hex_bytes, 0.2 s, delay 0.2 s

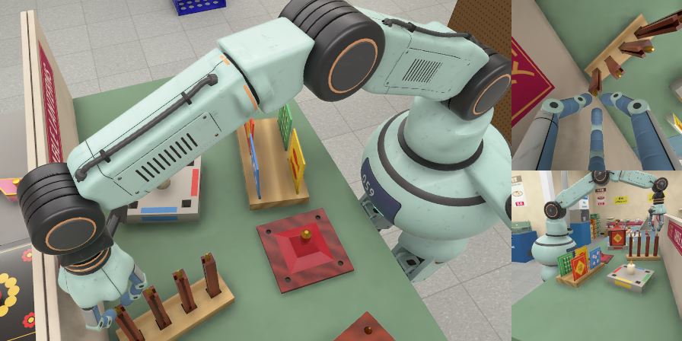R -212 625 244, -3 100 -1, 77 2 -63, 17, tips 0 -17 147, 14 8 147, -14 8 147. Base. Camera 1630, 0 78 62, 100 -1 0

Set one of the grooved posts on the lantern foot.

7FC7EB874800800800E09800800800800800800800800800800800800
